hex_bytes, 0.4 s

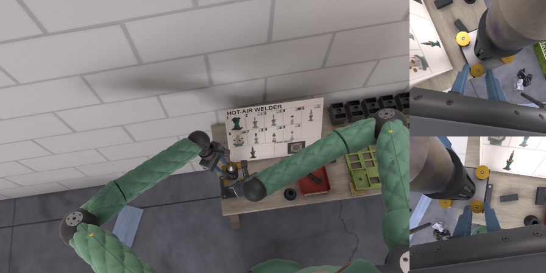R -6 1410 367, -20 91 37, 89 0 46, 23. L -86 1410 431, 37 91 -20, -49 1 -87, 32. Camera 1621, -11 92 37, 99 11 0

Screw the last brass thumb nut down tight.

8007FD8008008007FFE2B7FB8127F7945818560EA5
